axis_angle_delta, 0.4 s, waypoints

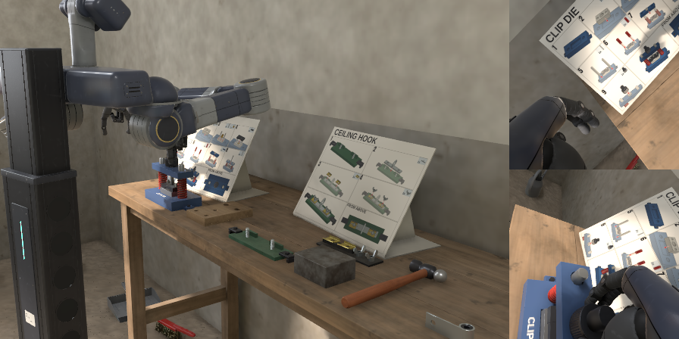R 412 112 145, 1 -1 -100, 73 69 0, 34, tips 14 22 124, 24 71 126, 6 72 125, -10 41 57, -22 41 52. L 449 449 203, 0 0 -100, -91 42 0, 70, tips 15 -4 125, 24 -89 126, 7 -89 126, -10 -40 66, -22 -39 59. Base. Camera -814 -1274 526, 75 63 -22, 64 -77 0

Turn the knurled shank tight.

right position: 0.0 0.0 -0.1; rotation: -0.01 0.00 -1.00 46.7; gripper: 2.0; thumb: 0.4 1.8 -0.4; index: -0.2 -1.1 -0.2; middle: 0.0 -1.0 -0.3; ring: -0.1 0.1 -0.1; little: 0.0 0.1 -0.1
left position: 0.0 0.0 0.0; gripper: 7.1; thumb: 0.0 0.0 0.0; index: 0.0 -0.1 0.0; middle: 0.0 0.0 0.0; ring: 0.0 0.0 0.0; little: 0.1 0.0 -0.1
base: 0.0 0.0 0.0
